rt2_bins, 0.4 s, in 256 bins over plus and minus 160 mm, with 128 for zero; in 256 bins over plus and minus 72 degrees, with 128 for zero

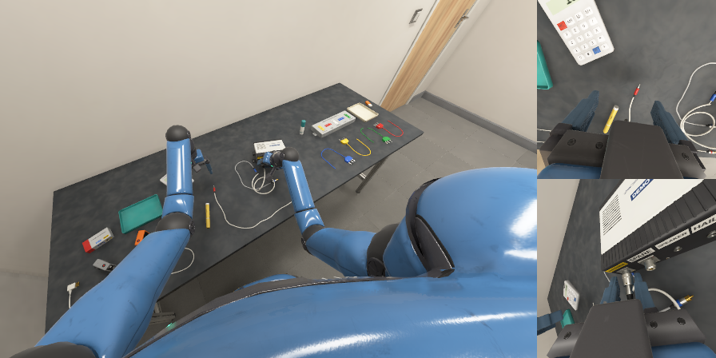R 657 -166 83, 58 34 -74, -24 -80 -55, 28. L 652 133 123, 0 0 -100, 14 -99 0, 94. Camera 99 -22 771, 55 -17 -82, -30 -95 0

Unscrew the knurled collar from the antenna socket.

0 128 128 128 201 127 108 180 128 128 128 128 128 128 0
